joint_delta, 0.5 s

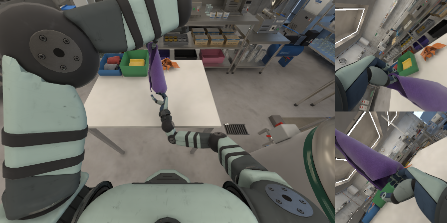R joints 48 9 82 78 -70 25 -45, 572 73 928, 57 77 29, 80 -60 2, 32, tips 13 17 104, 17 62 105, 3 62 105, -10 62 103. L joints 142 -10 47 62 71 -14 -2, 626 63 1170, 27 14 -95, -87 -39 -30, 0, tips 10 -33 105, 19 -40 105, 1 -42 107, -10 -39 102. Torso joints 688. Base. Head 0 56. Camera 126 -1 1409, 56 0 -83, 0 -100 0

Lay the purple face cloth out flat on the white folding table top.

R514482507501507519489501t500500500i500500500m500500500r500500500 Lt504481492i497509496m503509495r500500500 B500500500
